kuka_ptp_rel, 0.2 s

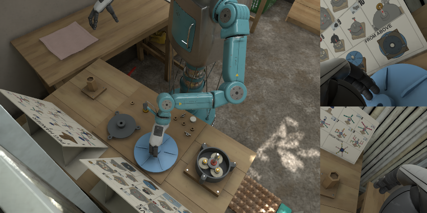R joints 123 44 -110 124 68 -72 84, 476 -158 311, 0 0 -100, 100 0 0, 96, tips 15 -12 123, 21 106 124, 4 106 125. L joints 27 44 -26 94 12 -81 72, 512 429 59, 2 1 -100, -65 -76 -2, 43, tips 15 -17 125, 21 -74 126, 4 -75 125. Torso joints 332. Camera 709 821 973, -28 -51 -81, -88 48 1

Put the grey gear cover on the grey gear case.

R: PTP_REL {A1 -0.02, A2 0.03, A3 -0.02, A4 -0.05, A5 -0.01, A6 0.05, A7 -0.06}
L: PTP_REL {A1 2.41, A2 0.15, A3 0.74, A4 3.33, A5 1.25, A6 -5.22, A7 -1.20}
L: GRIP(58.9)
L: SET_thumb({thumb_x 0.0, thumb_y 4.4, thumb_z 0.0})
L: SET_index({index_x -0.3, index_y -5.7, index_z 0.0})
L: SET_middle({middle_x 0.0, middle_y -4.7, middle_z 0.0})
